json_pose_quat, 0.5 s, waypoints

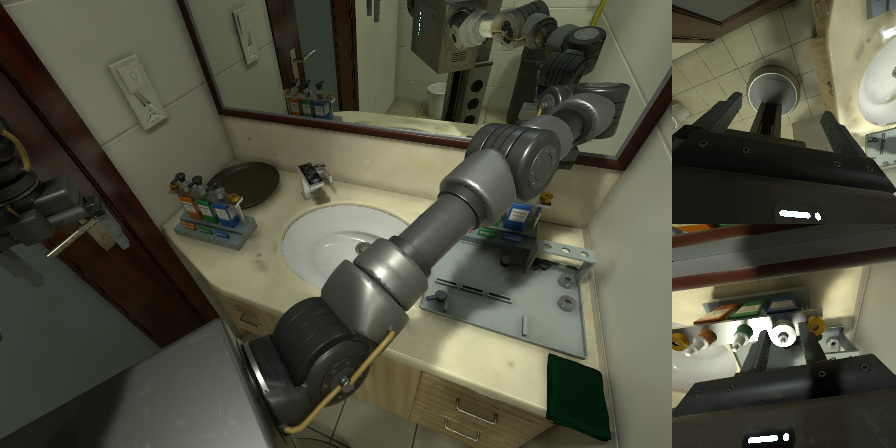R 175 -897 168, 1 -1 -100, -77 -64 0, 40. L 387 -23 343, 0 0 -100, 0 -100 0, 110. Base. Camera -101 -212 690, 62 -33 -71, -54 -84 -9
{"right": {"position": [0.175, -0.897, 0.168], "rotation": [0.002, 0.906, -0.423, 0.004], "gripper": 0.040}, "left": {"position": [0.387, -0.023, 0.343], "rotation": [0.000, -1.000, 0.000, 0.000], "gripper": 0.110}, "base": [0.000, 0.000, 0.000]}

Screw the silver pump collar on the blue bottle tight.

{"right": {"position": [0.175, -0.897, 0.167], "rotation": [0.001, 0.933, -0.361, 0.003]}, "left": {"position": [0.386, -0.023, 0.343]}}
